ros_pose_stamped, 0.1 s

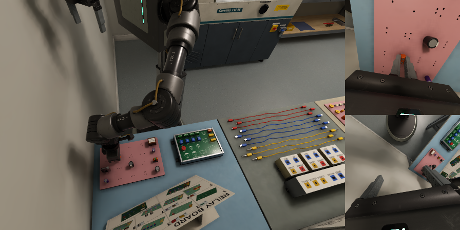R 356 61 513, 0 0 -100, -34 94 0, 110. L 514 326 34, 0 0 -100, 47 88 0, 12. Camera 560 717 813, -43 -42 -80, -74 67 5
right_pose: {position: {x: 0.3555, y: 0.0608, z: 0.5132}, orientation: {x: 0.173, y: -0.985, z: 0.000, w: 0.000}}
right_gripper: {position: 0.1100}
left_pose: {position: {x: 0.5144, y: 0.3264, z: 0.0339}, orientation: {x: -0.243, y: -0.970, z: 0.000, w: 0.002}}
left_gripper: {position: 0.0117}

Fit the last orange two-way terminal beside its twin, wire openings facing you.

right_pose: {position: {x: 0.3553, y: 0.0609, z: 0.5133}, orientation: {x: 0.172, y: -0.985, z: 0.001, w: 0.000}}
left_pose: {position: {x: 0.5096, y: 0.3279, z: 0.0617}, orientation: {x: -0.260, y: -0.966, z: 0.000, w: 0.002}}
left_gripper: {position: 0.0087}
